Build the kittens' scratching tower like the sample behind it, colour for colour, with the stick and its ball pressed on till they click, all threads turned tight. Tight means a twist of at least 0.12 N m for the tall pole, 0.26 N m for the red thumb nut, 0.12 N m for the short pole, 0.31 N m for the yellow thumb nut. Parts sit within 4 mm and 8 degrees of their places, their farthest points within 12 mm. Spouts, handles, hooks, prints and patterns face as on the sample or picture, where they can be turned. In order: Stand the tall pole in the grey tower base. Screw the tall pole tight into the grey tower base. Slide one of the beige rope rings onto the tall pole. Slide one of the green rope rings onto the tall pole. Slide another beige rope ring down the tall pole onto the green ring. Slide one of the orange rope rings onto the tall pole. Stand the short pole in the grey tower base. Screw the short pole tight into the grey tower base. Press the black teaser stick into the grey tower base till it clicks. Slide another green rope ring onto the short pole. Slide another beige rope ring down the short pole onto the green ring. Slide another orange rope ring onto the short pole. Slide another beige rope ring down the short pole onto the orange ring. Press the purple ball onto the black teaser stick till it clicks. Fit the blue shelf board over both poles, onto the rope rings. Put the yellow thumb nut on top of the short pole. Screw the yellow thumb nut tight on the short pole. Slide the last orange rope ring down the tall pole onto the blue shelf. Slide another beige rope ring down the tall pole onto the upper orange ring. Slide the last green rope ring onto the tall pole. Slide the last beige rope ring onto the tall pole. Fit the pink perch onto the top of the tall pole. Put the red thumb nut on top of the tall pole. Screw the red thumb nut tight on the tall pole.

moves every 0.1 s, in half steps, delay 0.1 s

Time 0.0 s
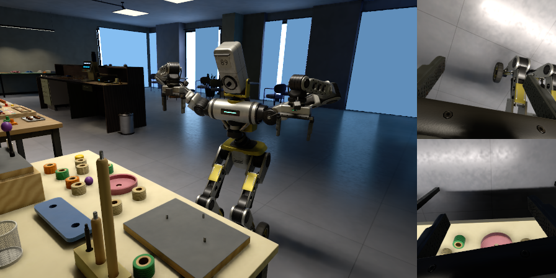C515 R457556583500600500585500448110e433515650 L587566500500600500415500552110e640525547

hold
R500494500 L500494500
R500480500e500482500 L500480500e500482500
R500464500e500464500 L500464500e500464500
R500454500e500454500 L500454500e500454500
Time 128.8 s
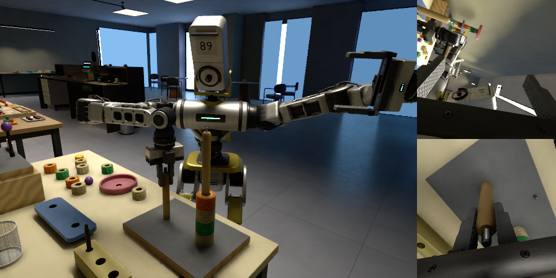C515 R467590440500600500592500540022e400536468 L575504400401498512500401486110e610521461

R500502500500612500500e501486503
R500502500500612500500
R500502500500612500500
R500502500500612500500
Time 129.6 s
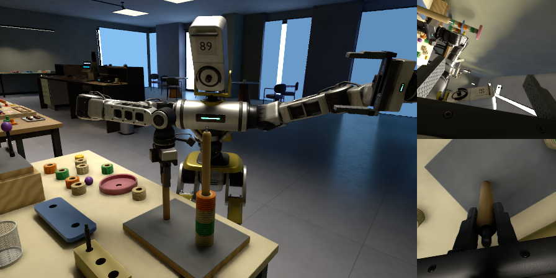C515 R466590440500600500522500402022e400531468 L575504400401498512500401486110e610521461

R501502498500612500500
R501502498500612500500e504486500
R501502498500612500500
R501502498500612500500
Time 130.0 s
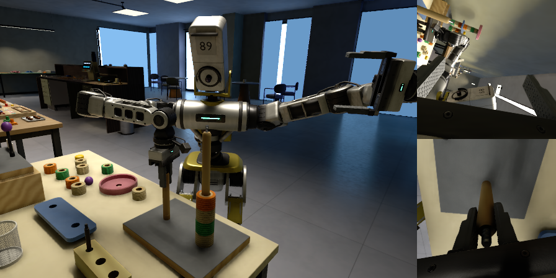C515 R466590440500600500452500412022e401530469 L575504400401498512500401486110e610521461

R501502498500612500500
R501502498500610500500e503484502
R501502498500610500500
R499502497500612500500
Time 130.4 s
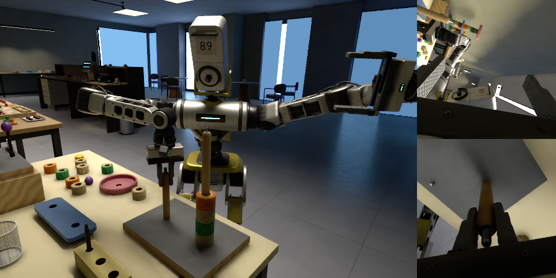C515 R467591440500600500403500476022e401527469 L575504400401498512500401486110e610521461

R499502497500612500500
R501502498500612500500e505482503
R501502498500612500500
R499500497500612500500
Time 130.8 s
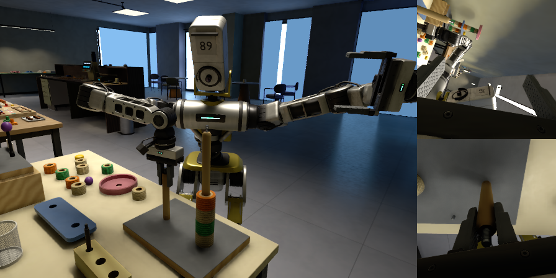C515 R467591440500600500417500555022e402524470 L575504400401498512500401486110e610521461

R499500497500612500500
R499500497500612500500
R498500499500604500500e507480504
R498500499500566500500
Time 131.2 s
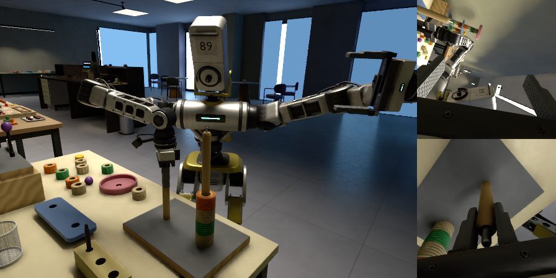C515 R467591440500600500484500599022e403521470 L575504400401498512500401486110e610521461

R499500497500524500500
R499500497500504500500
hold
R498500499500492500511
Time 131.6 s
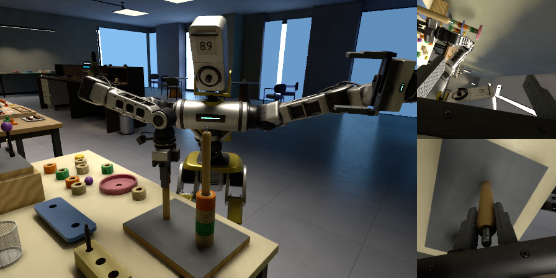C515 R467591440500600500514500599022e403519471 L575504400401498512500401486110e610521461

R498500499500454500500
R500500500500416500500
R502500501500396500500
R500500500500392500500
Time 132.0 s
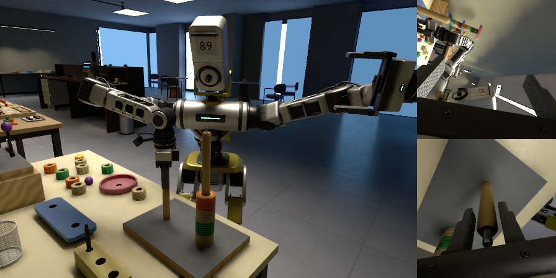C515 R466591440500600500482500598033e403521470 L575504400401498512500401486110e610521461

R500500500500392500500e497512498
R500500500500394500500
R500500500500394500500
R500500500500392500500
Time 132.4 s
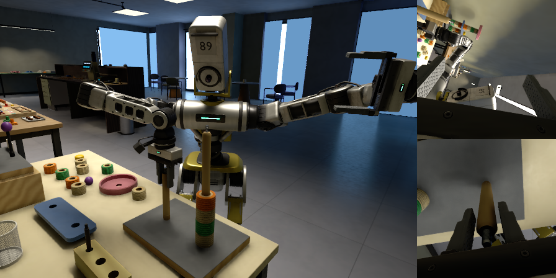C515 R466591440500600500417500556033e402524470 L575504400401498512500401486110e610521461

R500500500500392500500e497510498
R500502500501392498500
R500500500501392498500
R500500500500392500500
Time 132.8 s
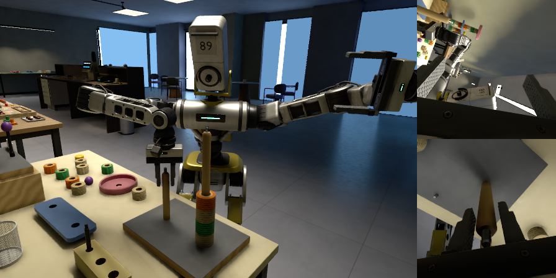C515 R466591440500600501402500480033e401527469 L575504400401498512500401486110e610521461

R500500500498394499500e497508501
R500500500500394500500
R500500500500392500500
R500500500500392500500
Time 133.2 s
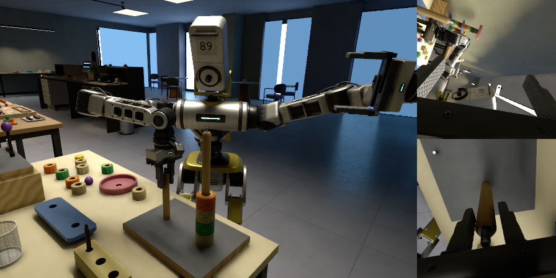C515 R466591440500600500446500416033e401530469 L575504400401498512500401486110e610521461

R500500500500392500500e498508499
R500500500500392500500
R500500500500392500500
R500500500500394500500
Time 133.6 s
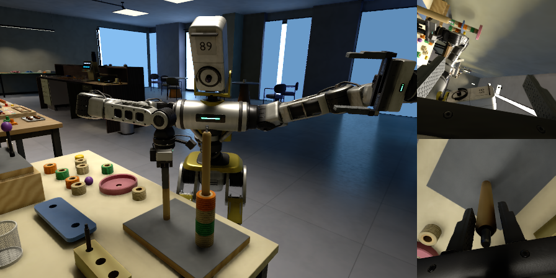C515 R466591440500600500532500405033e400533468 L575504400401498512500401486110e610521461

R500500500501394498500e497506501
R500500500500392500500
R500500500500392500500
R500502500500392500500
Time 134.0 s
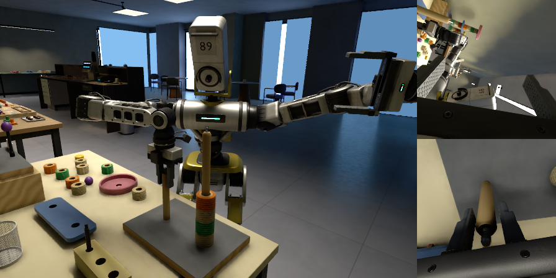C515 R466591440500600500590500457033e400535468 L575504400401498512500401486110e610521461

R501500498500392500500e502508497
R500500500500392500500
R500500500500394500500
R500500500500400500500e501506498
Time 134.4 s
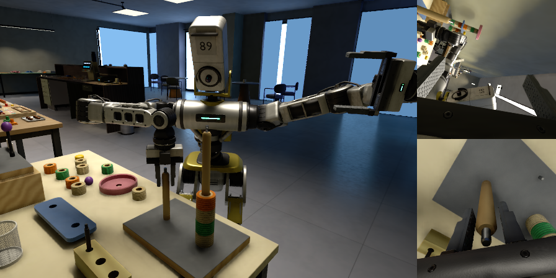C515 R466591440500600500594500535033e400537467 L575504400401498512500401486110e610521461

R500500500500436500500
hold
hold
R500500500500500500483
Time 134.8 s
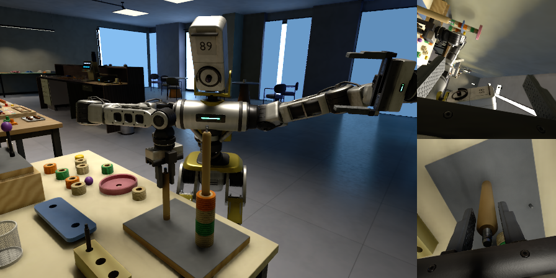C515 R466591440500600500574500567033e400537467 L575504400401498512500401486110e610521461

hold
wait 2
R500500500500500500493
R500504500500500500504
R500506500500508500500
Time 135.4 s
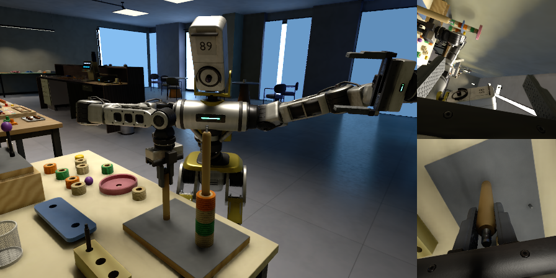C515 R466591440500600500574500567022e400537467 L575504400401498512500401486110e610521461

R500506500500546500500
R500506500500586500500e502490501
R500506500500606500500
R500506500500610500500
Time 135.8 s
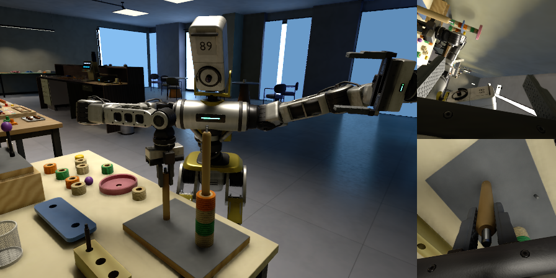C515 R466591440500600500592500540022e400536468 L575504400401498512500401486110e610521461

R500506500500612500500
R500506500500612500500
R500506500500612500500e502490501
R500506500500612500500
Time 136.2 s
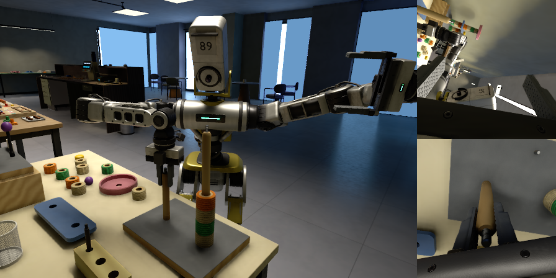C515 R466591440500600500592500461022e400535468 L575504400401498512500401486110e610521461

R500506500500612500500
R500506500500612500500
R501506498500610500500e502488501
R501506498500610500500
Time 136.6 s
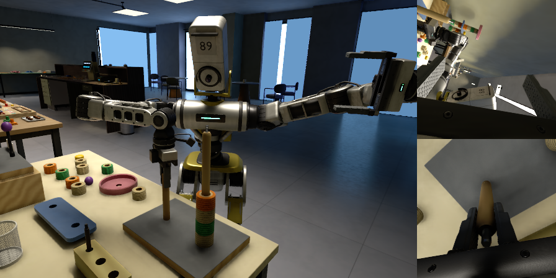C515 R466591440500600500534500406022e400533468 L575504400401498512500401486110e610521461

R501506498500612500500
R501506498500612500500
R501506498500612500500e504488500
R501506498500612500500
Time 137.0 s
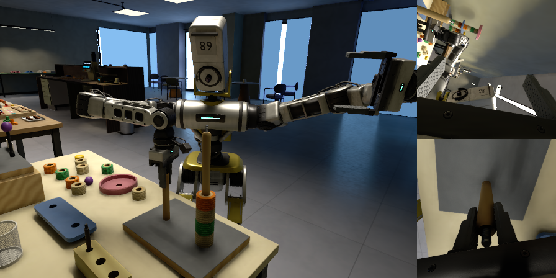C515 R466591440500600500456500410022e400531468 L575504400401498512500401486110e610521461

R501506498500612500500
R501504498500612500500e504488500
R501504498500612500500
R501504498500604500500
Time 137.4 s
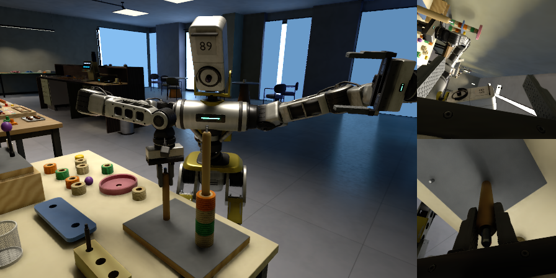C515 R466591440500600500404500471022e401528469 L575504400401498512500401486110e610521461

R500504500500568500500
hold
hold
hold
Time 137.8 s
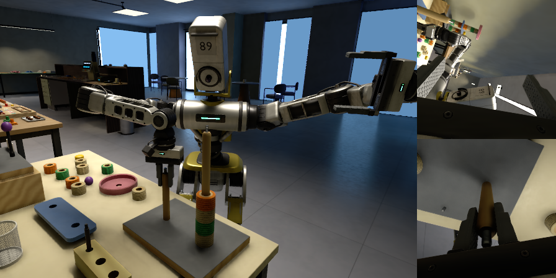C515 R466591440500600500402500519022e401527469 L575504400401498512500401486110e610521461

R502504501503504499523
hold
R502504501500502500500
hold
